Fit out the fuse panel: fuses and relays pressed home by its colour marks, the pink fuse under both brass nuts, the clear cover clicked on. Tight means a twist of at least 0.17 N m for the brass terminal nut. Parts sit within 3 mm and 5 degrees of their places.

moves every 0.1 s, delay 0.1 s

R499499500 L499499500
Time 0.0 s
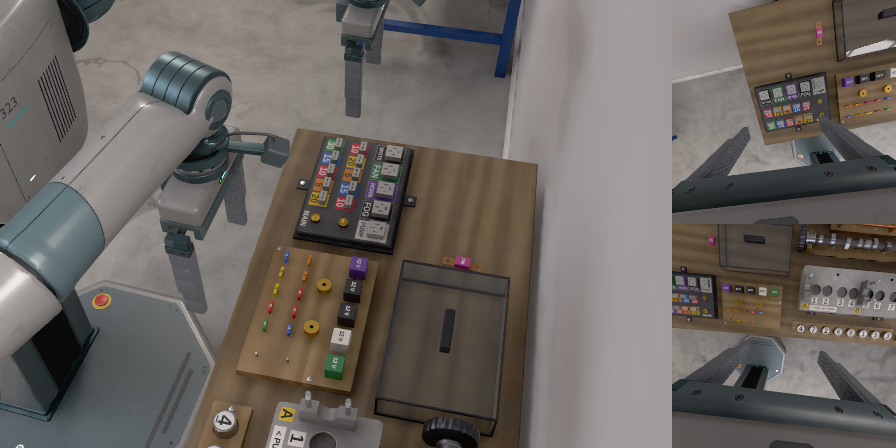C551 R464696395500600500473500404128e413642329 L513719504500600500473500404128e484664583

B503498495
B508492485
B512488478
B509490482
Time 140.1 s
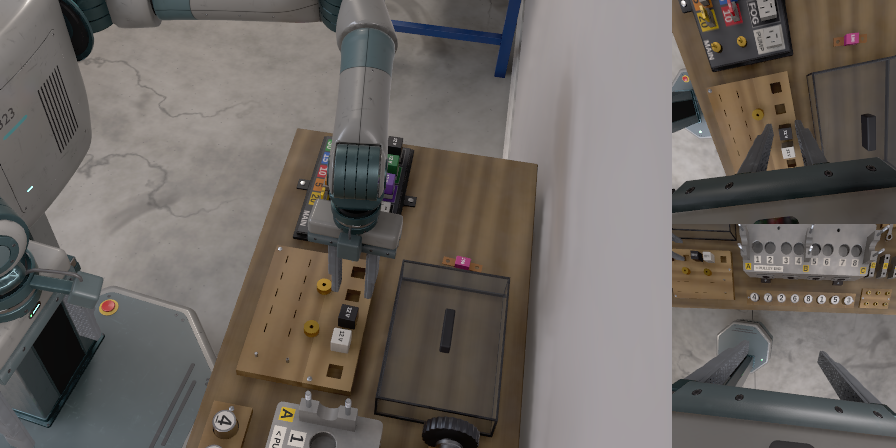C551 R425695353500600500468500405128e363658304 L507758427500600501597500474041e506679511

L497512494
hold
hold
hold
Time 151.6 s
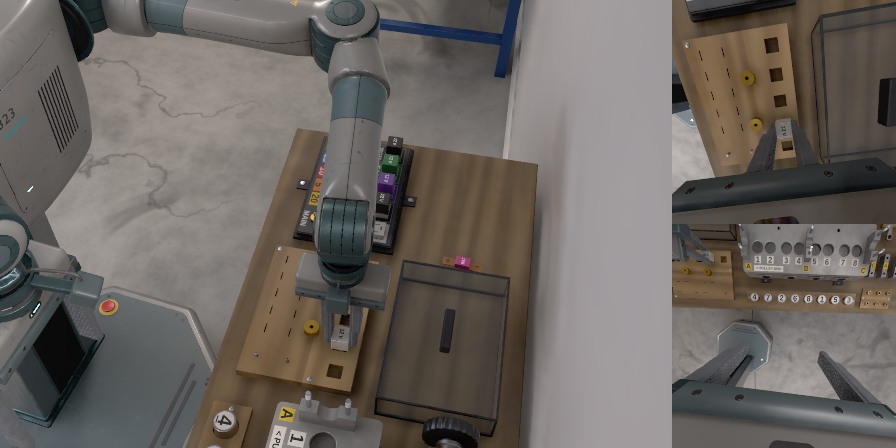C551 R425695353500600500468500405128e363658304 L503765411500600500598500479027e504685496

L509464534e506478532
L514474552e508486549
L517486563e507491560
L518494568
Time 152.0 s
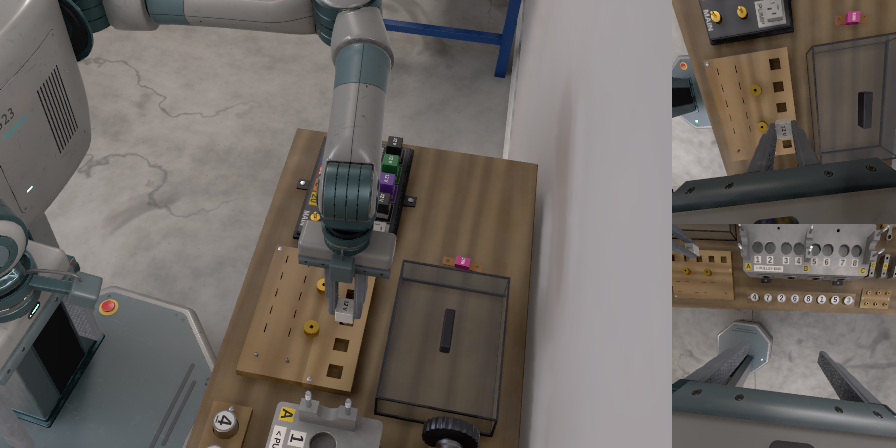C551 R425695353500600500468500405128e363657304 L505754419501600500598499479027e505677505

L518497569
L518498569
L518499570
L518501569
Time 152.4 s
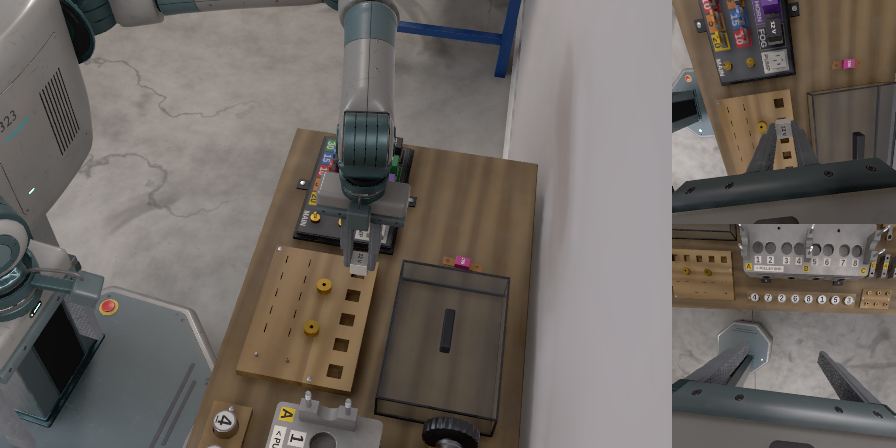C551 R425695353500600500468500405128e363658304 L511753440500600499598500479027e506676526

L517504567
L514510558e491506550
L511517545e492507538
L507521530
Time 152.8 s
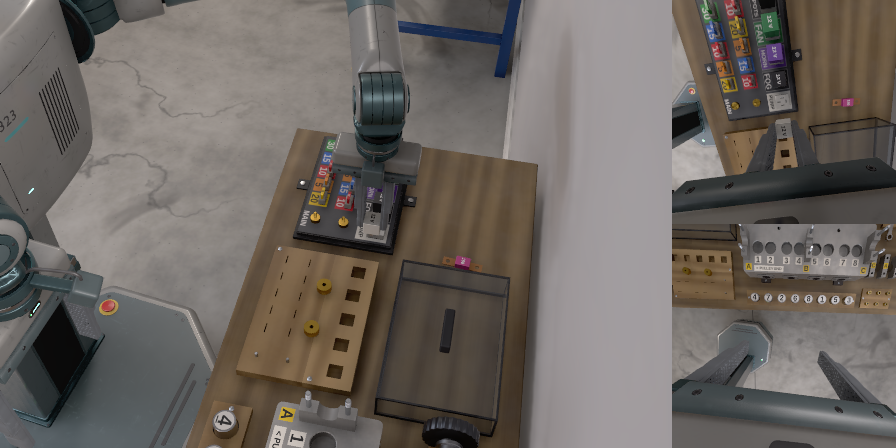C551 R425695353500600500468500405128e363658304 L517754461500600499598500479027e504677545

L504522516
L501517507
hold
hold
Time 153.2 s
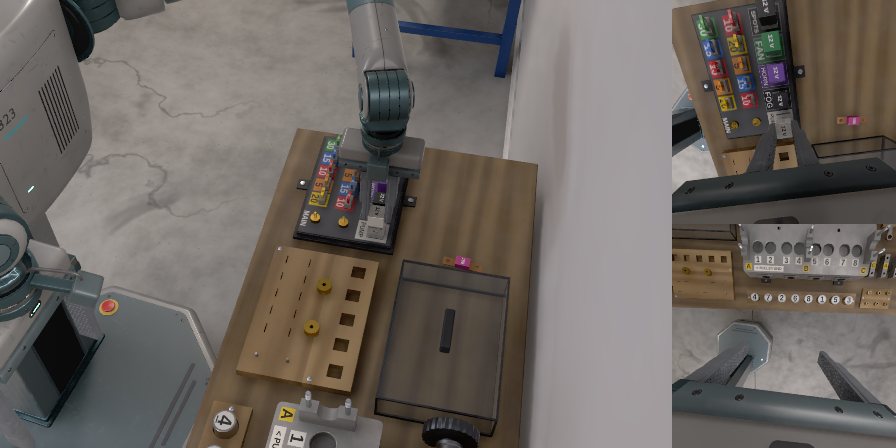C551 R425695353500600500468500405128e363658304 L519761468500600500598500479027e503680551

hold
hold
L500501501
L500502501
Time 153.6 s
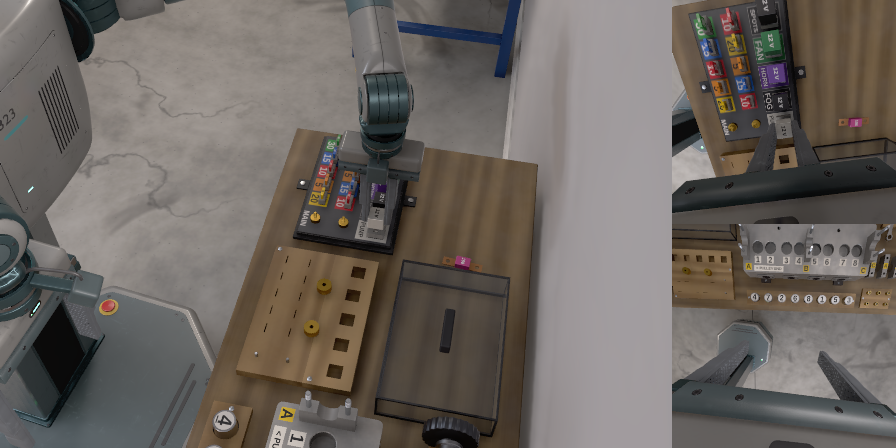C551 R425695353500600500468500405128e363658304 L519762468500600500598500479027e503681551

L500505501
L500507501
L499508501
L499509501
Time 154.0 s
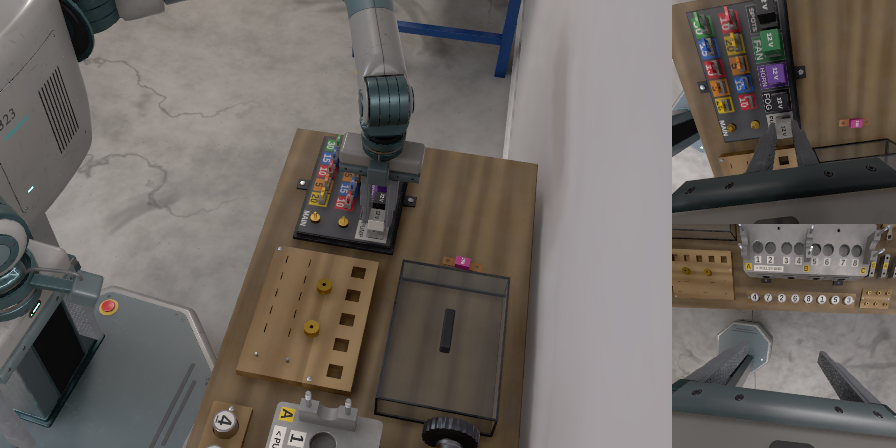C551 R425695353500600500468500405128e363658304 L519763468500600500598500479027e503681551

L499509501
hold
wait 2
L500511502
L500516502
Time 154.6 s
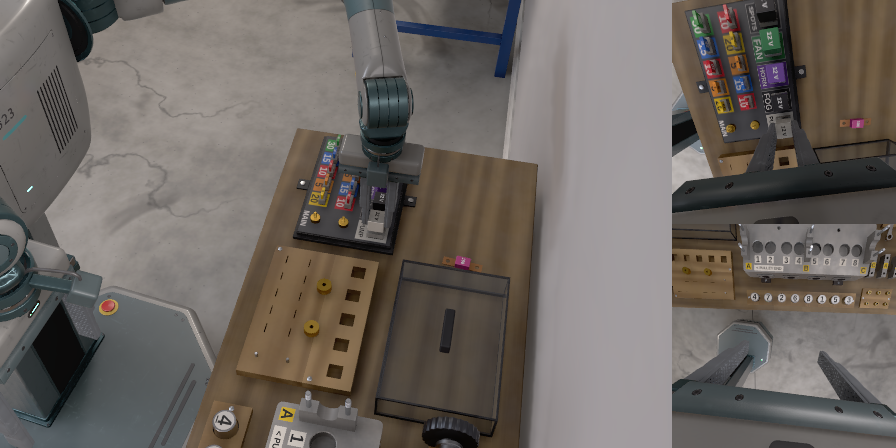C551 R424695353500600500468500405128e363658304 L519764468500600500598500479027e503682551

L500521502
L500524502
L500524502
L500522502
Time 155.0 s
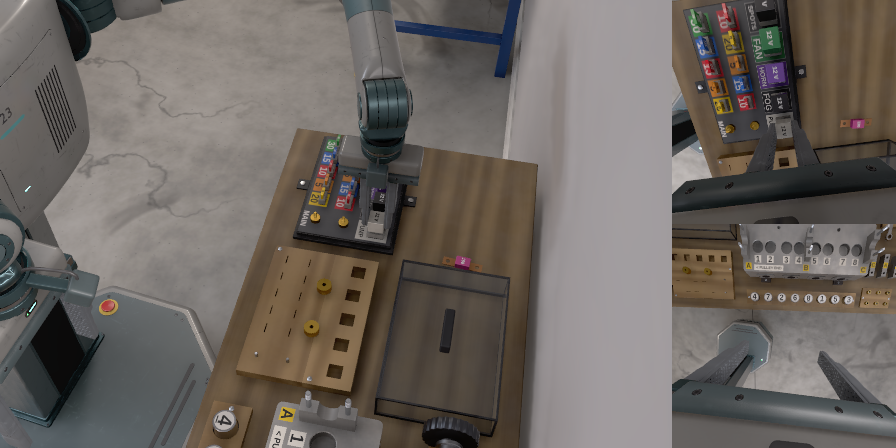C551 R424695353500600500468500405128e363658304 L519765468500600500598500479027e503682551

L499514502
L499508502
L499502502
L499498502
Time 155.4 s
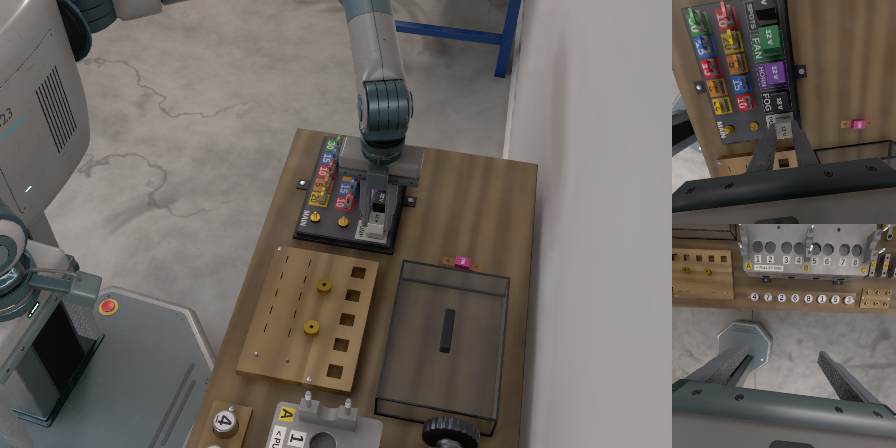C551 R424695353500600500468500405128e363658304 L519765468500600500598500479027e503683551

L499497502
hold
hold
hold
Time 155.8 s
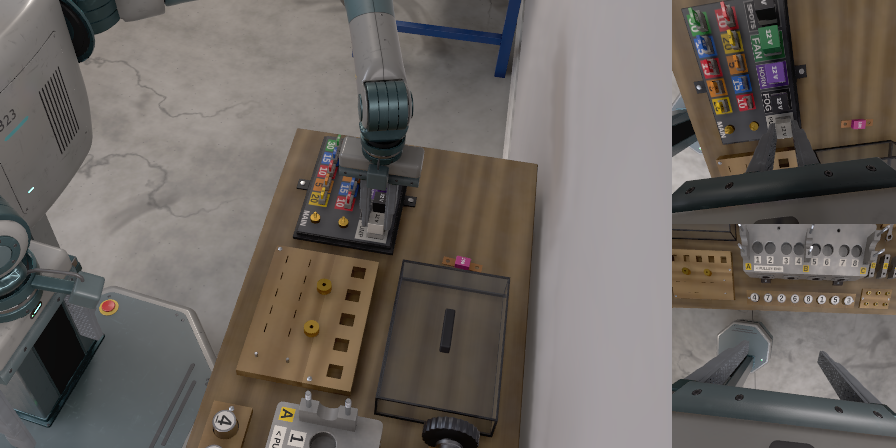C551 R425695353500600500468500405128e363658304 L519765468500600500598500479027e503683551

hold
L500498501
L500499501500500500510
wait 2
L499501501
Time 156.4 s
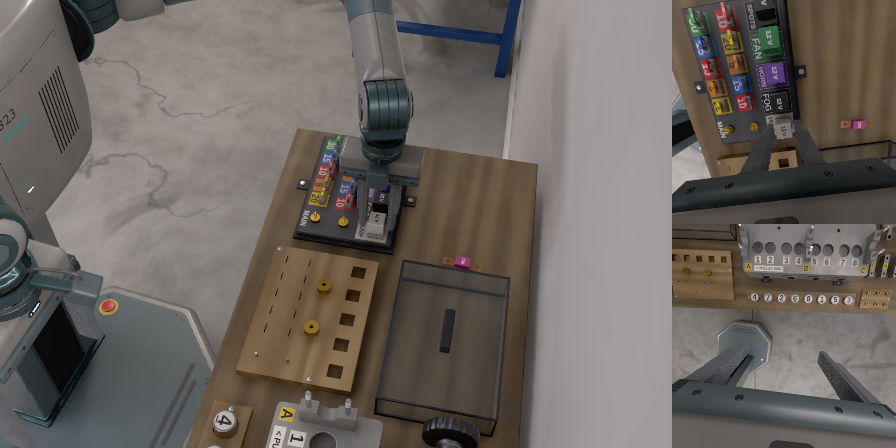C551 R425695353500600500468500405128e363658304 L519765468500600500598500479037e503683551

L499500501
L499493501
L501485500
L511477496
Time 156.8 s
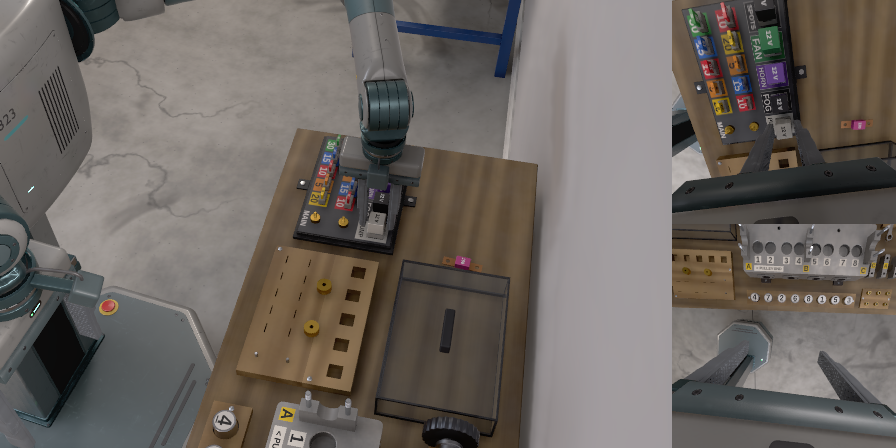C551 R425695353500600500468500405128e363658304 L519765469500600500598500479037e503683551

L524474490500502500497
L540478483500513500500e506488474
L553485478500526500500
L557493476500540500500
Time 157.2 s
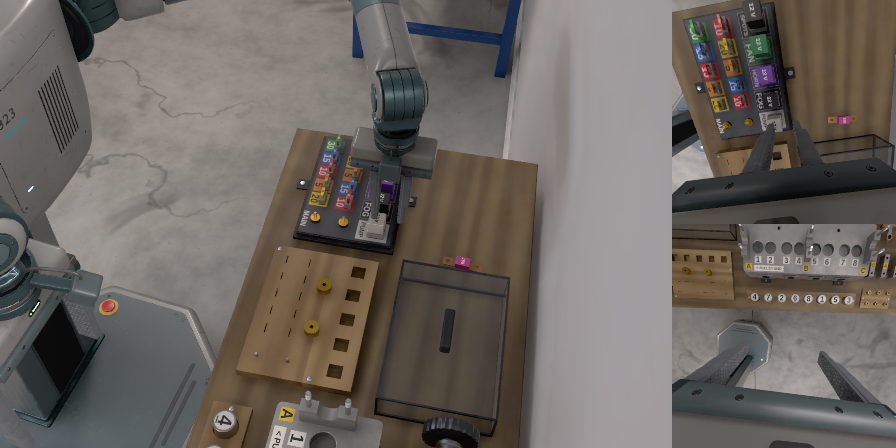C551 R425695353500600500468500405128e363658304 L525758466500600500597500475034e503679548

L557498477500550499500
L554503478499556499500
L551508480499558499500
L545515482499560499500
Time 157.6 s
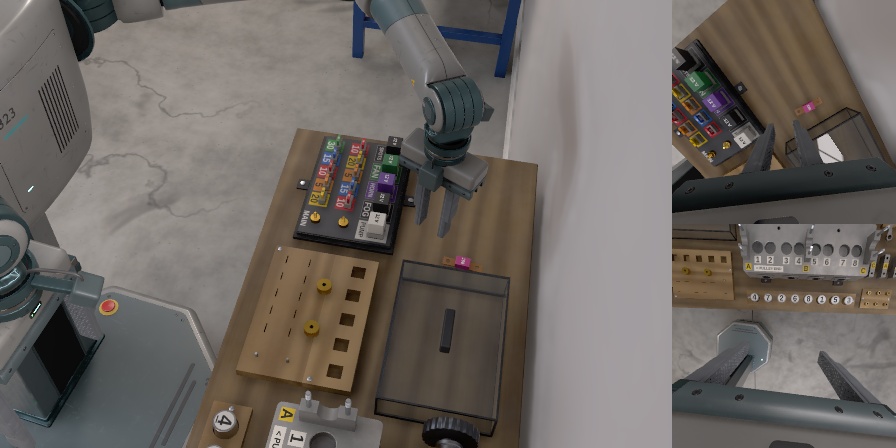C551 R425695353500600500468500405128e363658304 L543756458499600500574501433034e506680534

L531525488499564498500
L518531493499565498500
L507529498499560498500
L503523500499548499500
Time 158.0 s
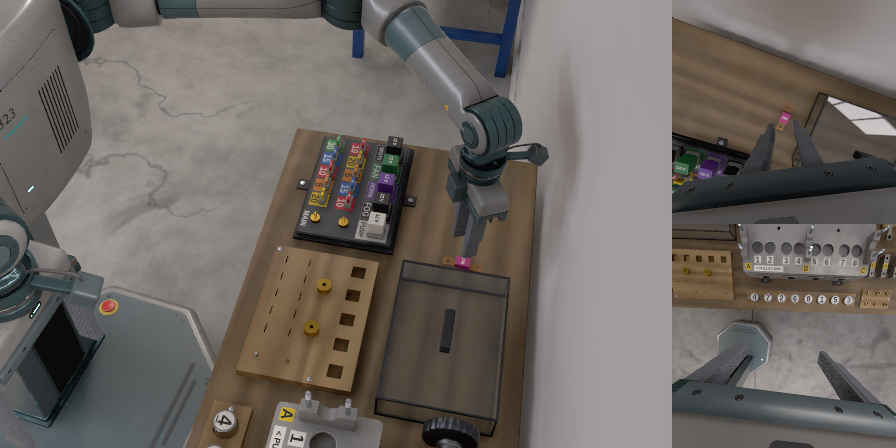C551 R425695353500600500468500405128e363658304 L555763453499600500516500401034e507685523

L500513501500531499500
hold
hold
L499500501
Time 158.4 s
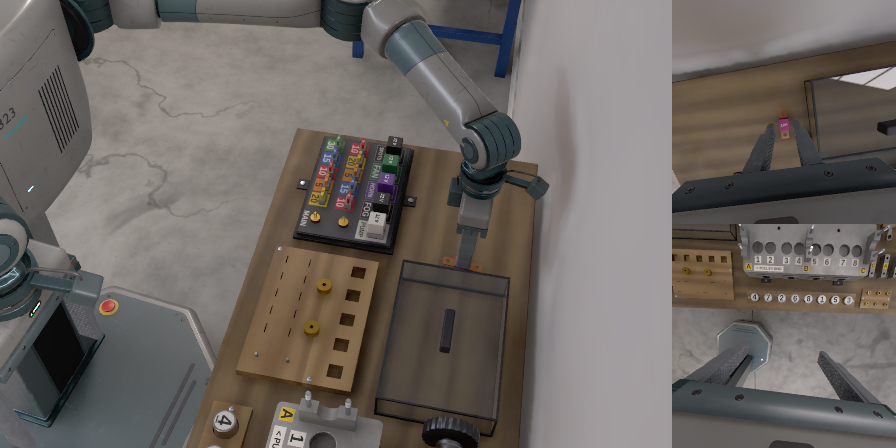C551 R425695353500600500468500405128e363658304 L556768453500600500475500403034e507689522

hold
hold
L499505502500501500500
L499511502
L499515502500502500500
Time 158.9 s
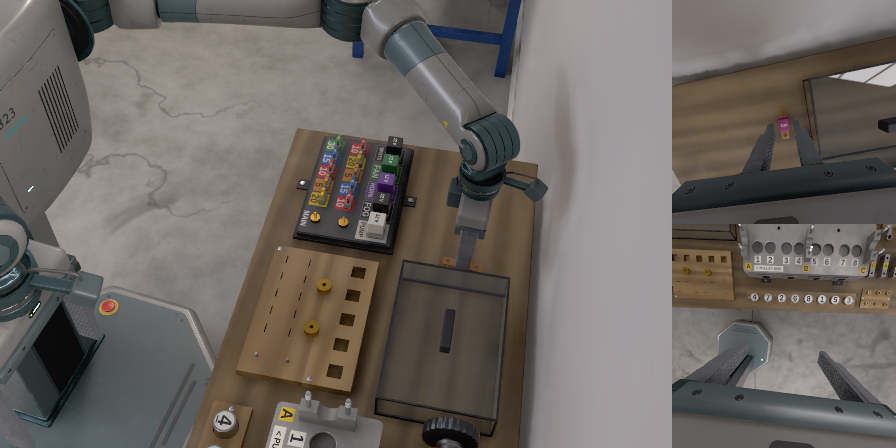C551 R425695353500600500468500405128e363658304 L556769453500600500473500404034e507689522

L499515501
L499511501499502500500
hold
hold
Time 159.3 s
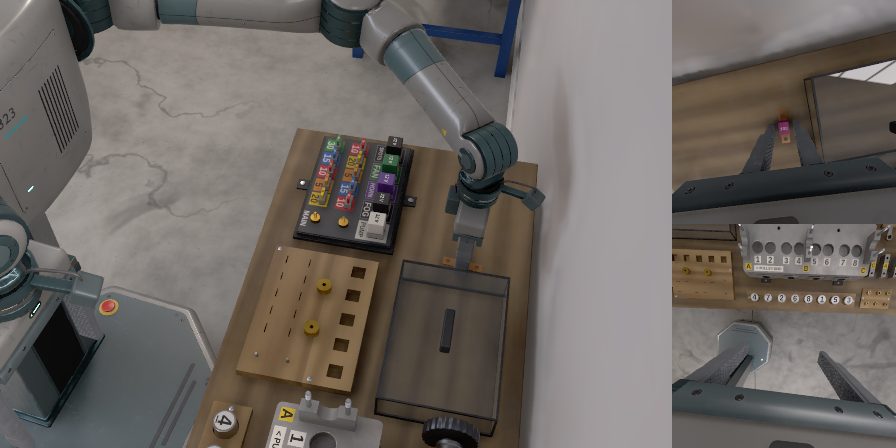C551 R425695353500600500468500405128e363658304 L556774453500600500471500404034e507692522

L499499502500500500500
hold
L499499501500500500466
hold
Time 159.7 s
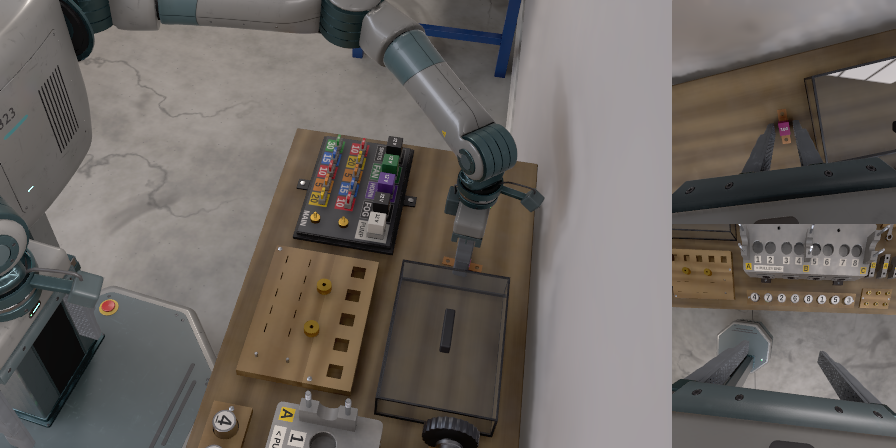C551 R425695353500600500468500405128e363658304 L556774453500600500470500404034e506692522

hold
hold
L499495501
L499488501
L499476501
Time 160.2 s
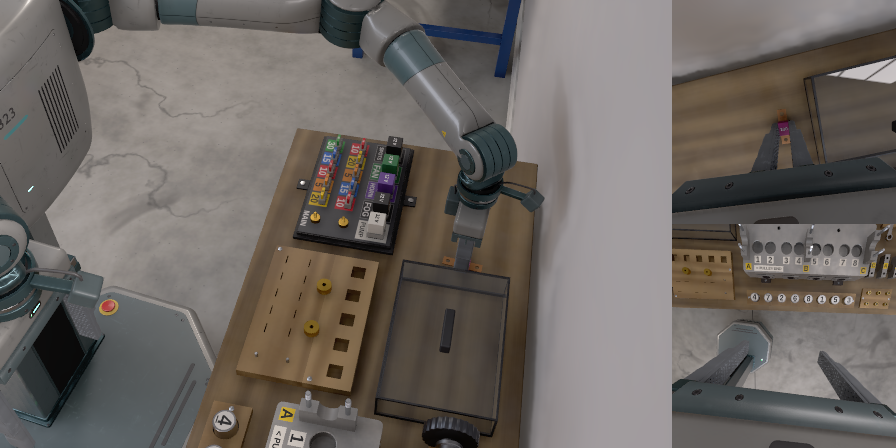C551 R425695353500600500468500405128e363658304 L556774453500600500470500405018e506692522

L499462502
L489456506
Re503500500 L471458512e499473526
L453469518
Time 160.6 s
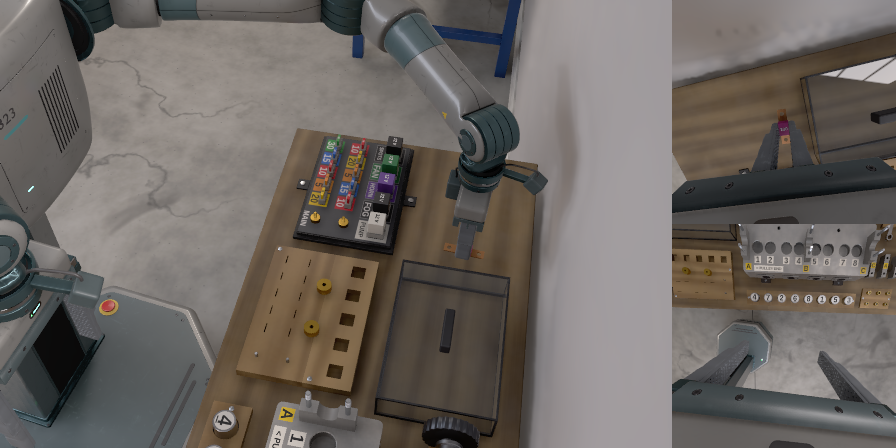C551 R425695353500600500468500405128e363658304 L554763453500600500470500405018e507687524

L440481523500499501500
L434491526500497501500
L431496527500496501500
L430499527500496501500
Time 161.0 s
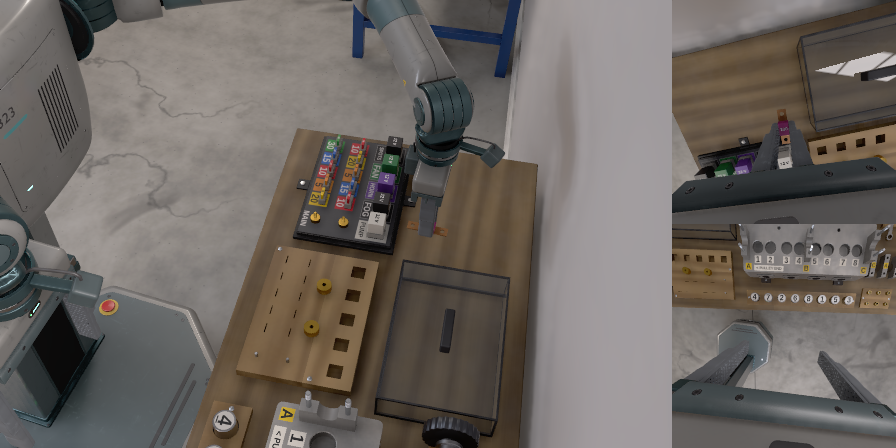C551 R425695353500600500468500405128e363658304 L537757460501600500472500404018e506681538

L430499527500495501500
L431500526e491498533
L433502525500496502500e491499530
L439507523
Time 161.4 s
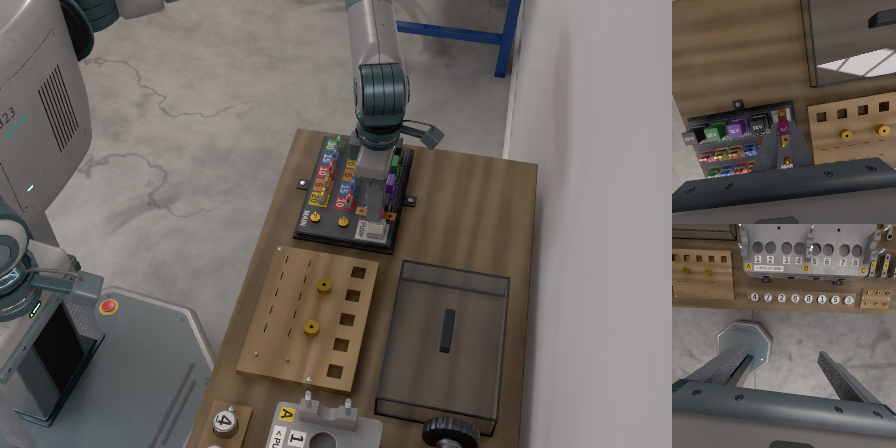C551 R425695353500600500468500405128e363658304 L515757468501600499476500403018e503680551

L449512519
L462516514501499501500
L477519509
L488516505
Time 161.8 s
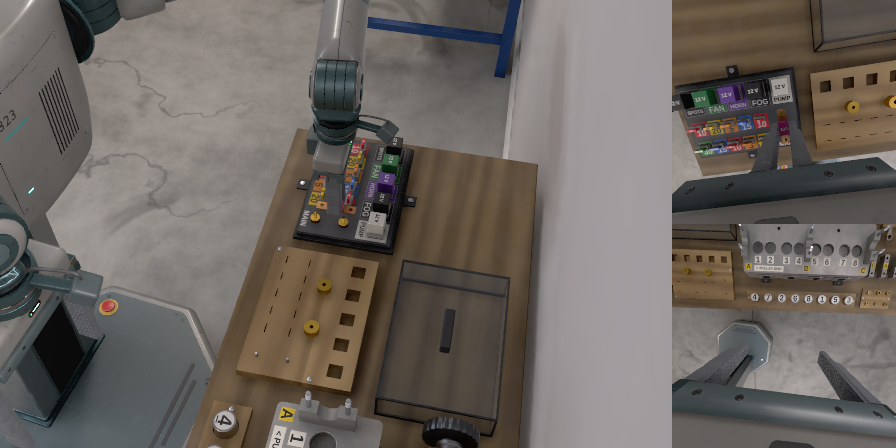C551 R425695353500600500468500405128e363659304 L500760474500600500478500402018e500681558

hold
hold
hold
hold
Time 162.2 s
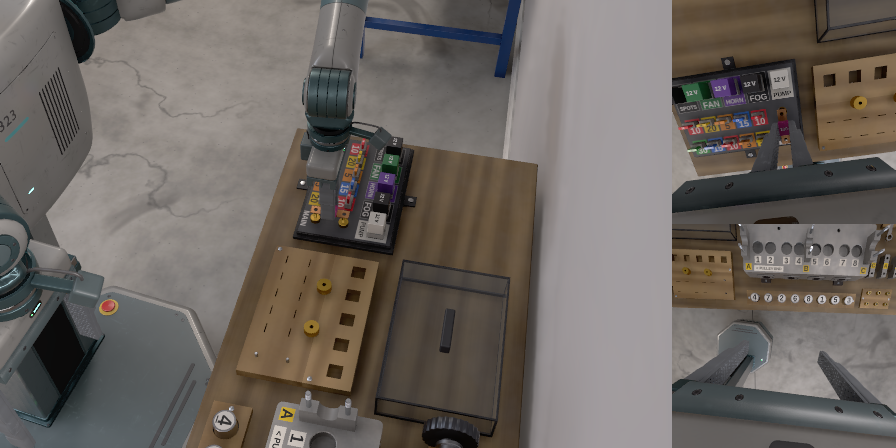C551 R425695353500600500468500405128e363659304 L498764474500600500478500402018e500683558

hold
L499502501
L499504500500499500500
L499508501
L499510500
L499512501
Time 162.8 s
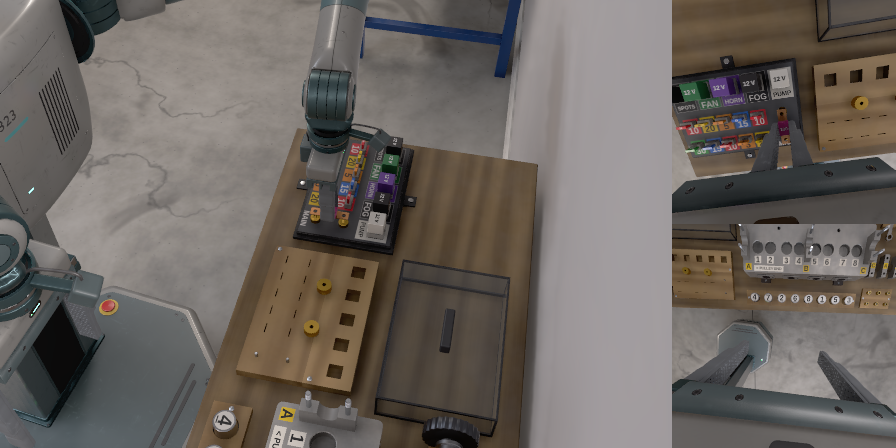C551 R425695353500600500468500405128e363659304 L498765474500600500479500402018e500684558

L499513501
L499514501
hold
hold
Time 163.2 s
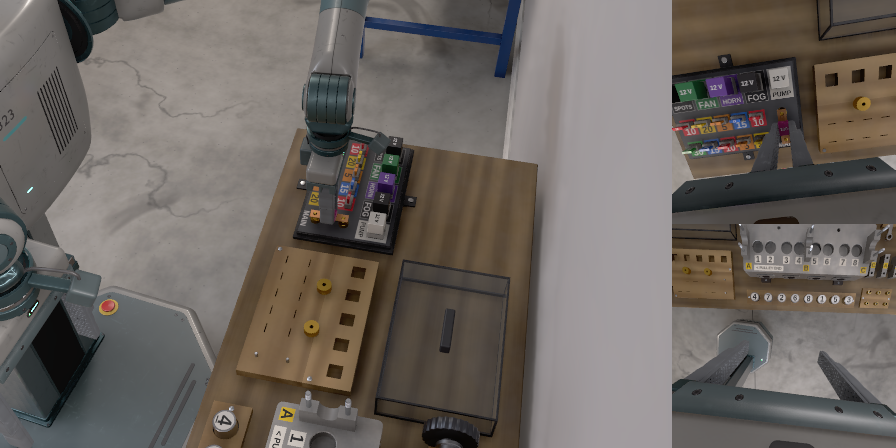C551 R424695353500600500468500405128e363659304 L498767474499600500479500402018e500686558

hold
hold
L499509502
L499511502
L499514502
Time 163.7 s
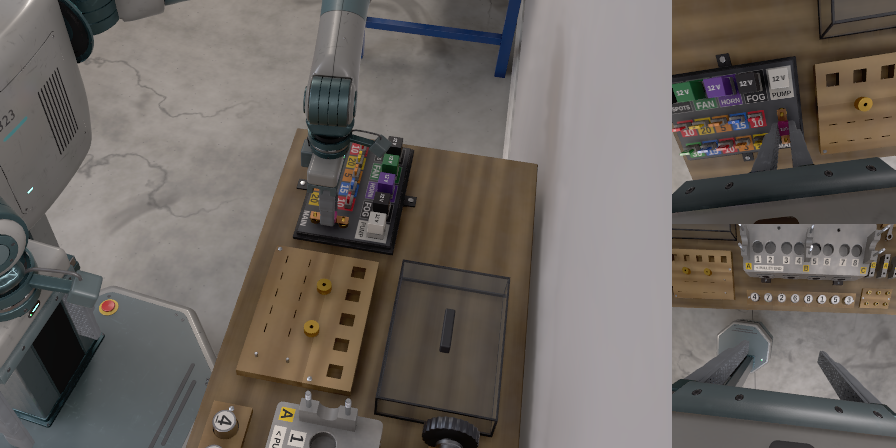C551 R424695353500600500468500405128e363659304 L498768474499600500479500402018e501686558

L500516502
L500515501
hold
hold
